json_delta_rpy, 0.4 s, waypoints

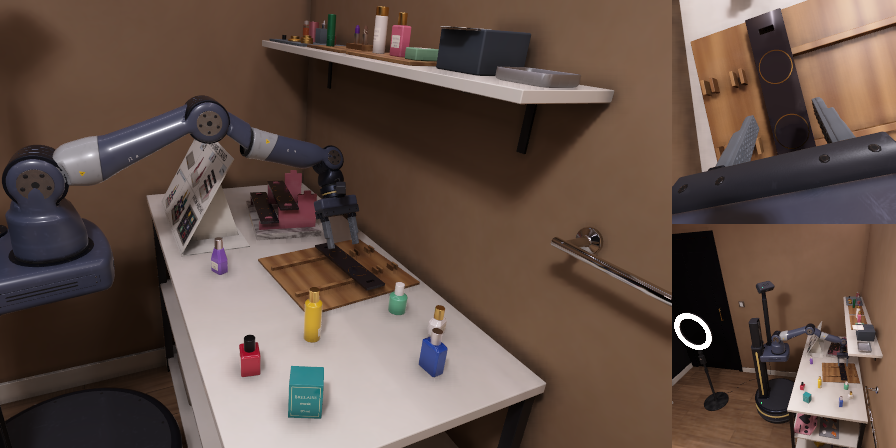R 705 -231 74, -4 -48 -87, -100 7 1, 66. Base. Camera 8 -1103 605, 56 73 -40, 81 -58 7

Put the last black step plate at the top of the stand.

{"arm": {"position": {"x": -2.1, "y": -26.7, "z": -48.9}, "rotation": {"roll": 0.0, "pitch": -0.1, "yaw": 0.0}}, "base": {"forward": 0.0, "left": 0.1, "turn_left": 0.0}}
